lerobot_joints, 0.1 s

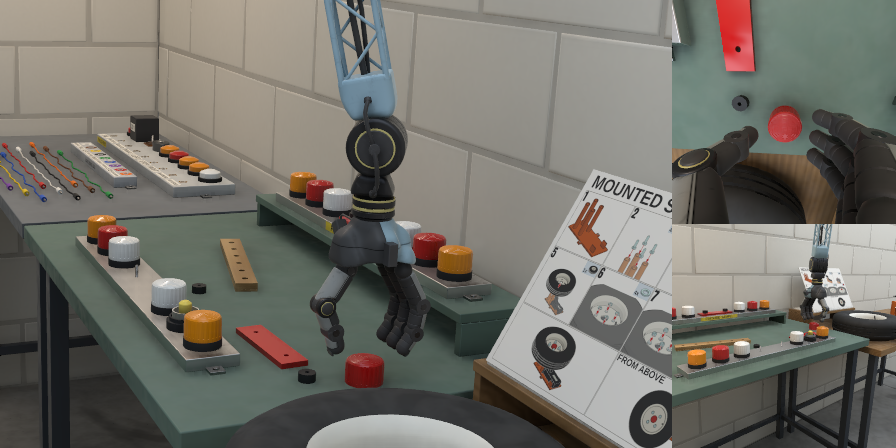R joints 40 78 -2 89 6 13 -32, 539 -427 918, -1 0 -100, 97 -25 -1, 69, tips 0 -47 175, 30 45 178, 0 45 178, -30 45 178. Torso joints 933. Camera -478 -1518 1448, 64 73 -24, 76 -65 5
{"j1.pos": 40.0, "j2.pos": 78.0, "j3.pos": -1.9, "j4.pos": 89.1, "j5.pos": 6.4, "j6.pos": 13.2, "j7.pos": -32.0, "grip.pos": 45, "thumb_x.pos": 0.0, "thumb_y.pos": -47.0, "thumb_z.pos": 175.4, "index_x.pos": 30.3, "index_y.pos": 45.3, "index_z.pos": 177.7, "middle_x.pos": 0.0, "middle_y.pos": 45.2, "middle_z.pos": 178.1, "ring_x.pos": -30.3, "ring_y.pos": 45.0, "ring_z.pos": 178.4, "t1.pos": 933.3}

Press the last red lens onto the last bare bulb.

{"j1.pos": 40.1, "j2.pos": 80.1, "j3.pos": -1.9, "j4.pos": 87.4, "j5.pos": 6.3, "j6.pos": 12.6, "j7.pos": -31.9, "grip.pos": 45, "thumb_x.pos": 0.0, "thumb_y.pos": -47.4, "thumb_z.pos": 175.4, "index_x.pos": 30.3, "index_y.pos": 45.2, "index_z.pos": 177.7, "middle_x.pos": 0.0, "middle_y.pos": 44.8, "middle_z.pos": 178.1, "ring_x.pos": -30.3, "ring_y.pos": 44.9, "ring_z.pos": 178.5, "t1.pos": 933.4}
